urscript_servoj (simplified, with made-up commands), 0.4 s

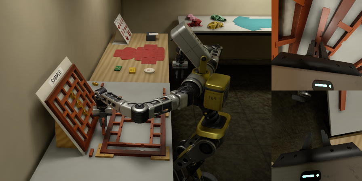R joints 95 87 -86 134 -83 97 -66, 290 -320 97, -1 0 -100, 91 41 -1, 29. L joints 88 65 -87 82 88 -91 -37, 476 421 59, 1 1 -100, -81 -58 -1, 15. Torso joints 351. Base. Camera -379 1510 1028, 44 -76 -48, -87 -49 -2
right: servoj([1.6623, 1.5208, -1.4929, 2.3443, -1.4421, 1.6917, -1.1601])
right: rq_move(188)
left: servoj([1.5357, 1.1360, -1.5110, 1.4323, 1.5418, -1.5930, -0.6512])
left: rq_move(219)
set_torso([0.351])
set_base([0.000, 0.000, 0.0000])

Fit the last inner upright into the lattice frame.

left: servoj([1.5048, 1.3436, -1.4831, 1.7470, 1.5581, -1.5945, -0.0937])
left: rq_move(254)
set_base([0.000, 0.000, 0.0003])
